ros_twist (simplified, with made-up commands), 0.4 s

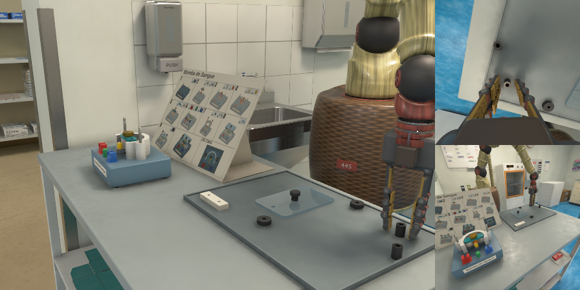R 551 239 36, 0 -1 -100, 0 -100 1, 36. Camera 1337 393 401, -76 -58 -28, -61 79 0

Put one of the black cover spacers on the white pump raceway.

twist: {linear: {x: 0.000, y: 0.000, z: -0.002}, angular: {x: 0.00, y: 0.01, z: 0.00}}
gripper: {position: 0.007}
